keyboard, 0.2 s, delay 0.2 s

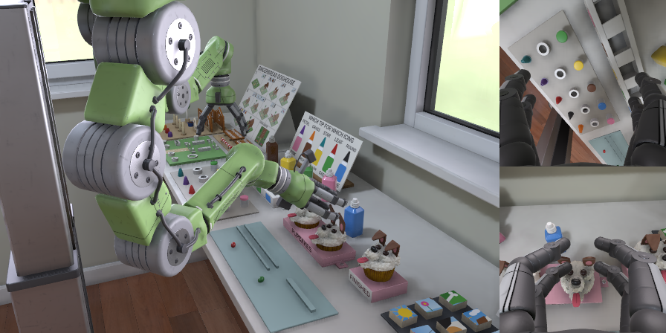R 183 503 1007, 80 52 29, 34 0 -94, 29, tips 19 -23 147, 18 23 147, -18 23 147, -18 -23 147. L -99 472 1494, 0 100 0, 99 0 -16, 126, tips 18 74 147, 18 -74 147, -18 -74 147, -18 74 147. Base. Camera 639, -1 37 93, 100 2 0

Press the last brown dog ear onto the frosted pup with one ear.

R> d8 r1 w5 k4 j11
